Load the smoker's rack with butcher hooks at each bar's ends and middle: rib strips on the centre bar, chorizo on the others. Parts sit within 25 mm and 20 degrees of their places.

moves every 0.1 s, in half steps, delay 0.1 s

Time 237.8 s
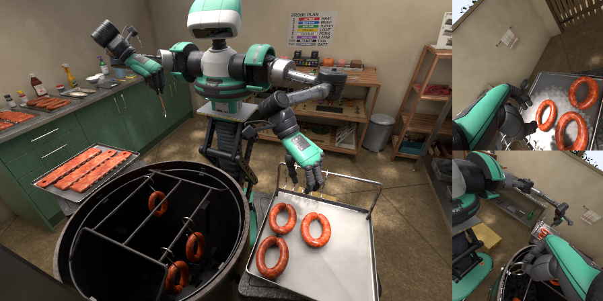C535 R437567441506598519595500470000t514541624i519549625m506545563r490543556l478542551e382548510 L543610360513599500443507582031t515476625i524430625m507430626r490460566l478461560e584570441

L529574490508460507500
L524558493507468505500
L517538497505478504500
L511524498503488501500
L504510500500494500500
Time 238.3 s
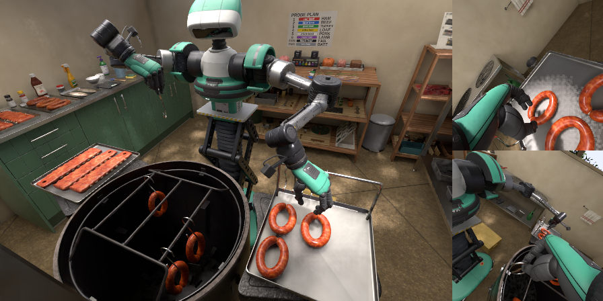C535 R437567441506598519595500470000t514541624i519549625m506545563r490543556l478542551e382548510 L550628358505599511420498560031t515476625i524430625m507430626r490460566l478461560e579575437

L500502500500498500500
hold
hold
hold
hold
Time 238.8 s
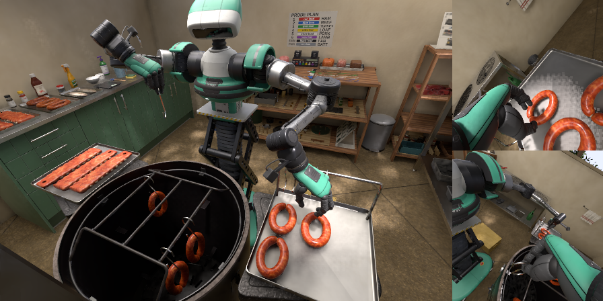C535 R437567441507598519595500470000t514541624i519549625m506545563r490543556l478542551e382548510 L550629358505599511418498558031t515476625i524430625m507430626r490460566l478461560e578575437

hold
hold
L501514502
L502532503
L505552504
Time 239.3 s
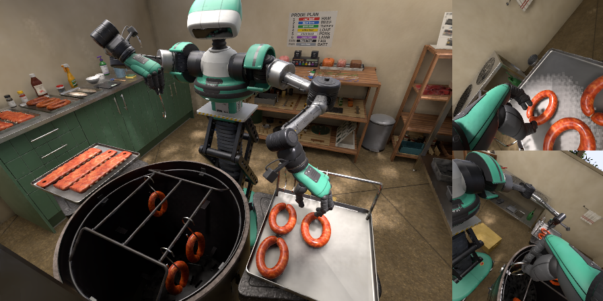C535 R437567441507598519595500470000t514541624i519549625m506545563r490543556l478542551e382548510 L550630358505599511419498558031t515476625i524430625m507430626r490460566l478461560e578575437

L507560505500498500500e501506502
L508552502
L508536498
L506528499
L504522500
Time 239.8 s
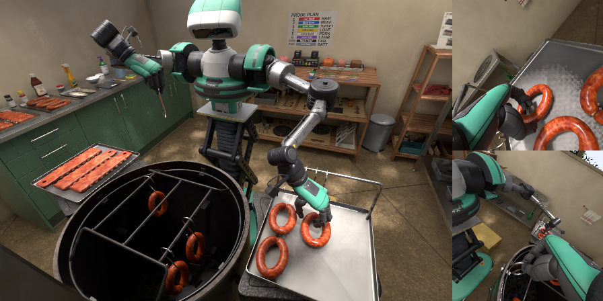C535 R437567441507598520595500470000t514541624i519549625m506545563r490543556l478542551e382548510 L552643358505599511418498557031t515476625i524430625m507430626r490460566l478461560e578578437

L502512499
L502506499m500499500
hold
Lt500497500i500503500m500503500
Lt500495500i500505500m500505500
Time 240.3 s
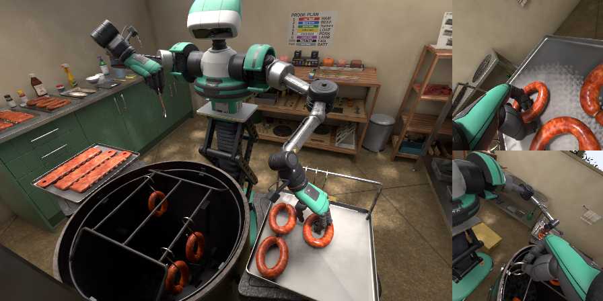C535 R437567441507598519595500470000t514541624i519549625m506545563r490543556l478542551e382548510 L553646358505599511418498557031t515476625i524430625m507431625r490460566l478461560e578578437

Lt500495500i500505500m500505500
Lt500495500i500505500m500506500
Lt499500500i500505500m500501500
Li500505500
Lt500495499i500502500m500503499
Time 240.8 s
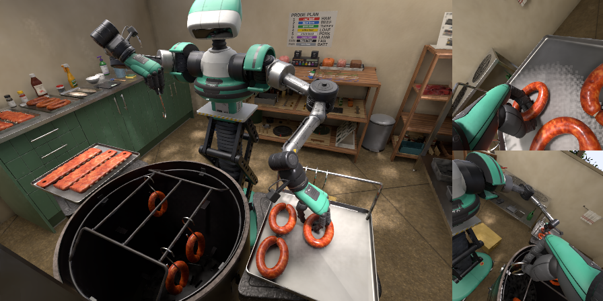C535 R437567441507598519595500470000t514541624i519549625m506545563r490543556l478542551e382548510 L553646358505599511418498557022t515472625i524436626m507436626r490460566l478461560e578578437

Lt501487497i499503499m499506498r500500498l500500498
Lt502481495i499506498m499509497r500500497l501500497
Lt502480494i499508497m499509496
Li499509497m500510496r500500497l501499497
Lr500500497
